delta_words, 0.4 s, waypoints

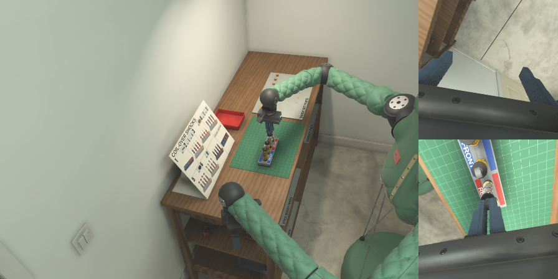R 150 1257 1395, 0 100 0, -91 0 42, 6. L -46 1165 763, 0 100 0, -3 0 -100, 110. Base. Camera 1395, -8 67 73, 99 12 0

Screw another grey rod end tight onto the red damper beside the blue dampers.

R up 1 tipaway 0 open 24 L near 1 tipaway 0 B500499500
